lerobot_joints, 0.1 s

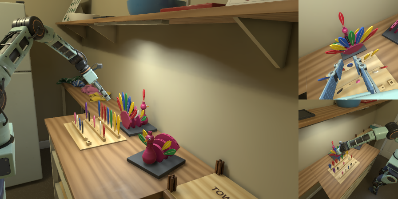R joints -57 50 -11 70 -32 47 81, 581 447 1063, 58 -11 -81, -19 -98 0, 39. Torso joints 449. Base. Camera 136 -848 1436, 48 84 -27, 87 -49 3
{"j1.pos": -57.3, "j2.pos": 50.0, "j3.pos": -11.4, "j4.pos": 69.8, "j5.pos": -31.6, "j6.pos": 47.5, "j7.pos": 81.2, "grip.pos": 28, "t1.pos": 449.2, "forward.pos": 0.0, "left.pos": 0.0, "turn_left.pos": 0.0}

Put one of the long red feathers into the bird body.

{"j1.pos": -58.0, "j2.pos": 53.6, "j3.pos": -9.1, "j4.pos": 64.9, "j5.pos": -32.3, "j6.pos": 45.1, "j7.pos": 76.8, "grip.pos": 28, "t1.pos": 449.3, "forward.pos": 0.0, "left.pos": -0.2, "turn_left.pos": 0.0}
